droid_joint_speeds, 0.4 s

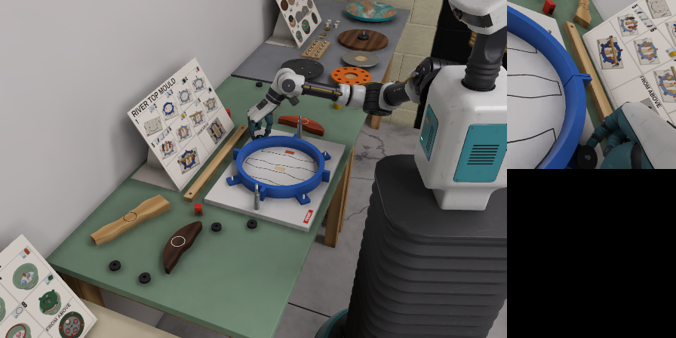R joints 13 50 90 66 -68 -26, 482 -464 49, 0 0 -100, 91 42 0, 17, tips 15 25 125, 15 68 126, 6 45 70, -10 42 62, -21 41 56. Torso joints 371. Base. Camera 442 907 970, 4 -79 -61, -100 -4 -1

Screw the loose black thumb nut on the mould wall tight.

[0.00, 0.00, 0.00, 0.00, 0.00, 0.00, 0.92, -0.042, 0.022, -0.001, 0.040, -0.021, -0.001, 0.000, 0.000, 0.000, 0.000, 0.000, 0.000, 0.000, 0.000, 0.000, 0.000, 0.000, 0.000, 0.000]
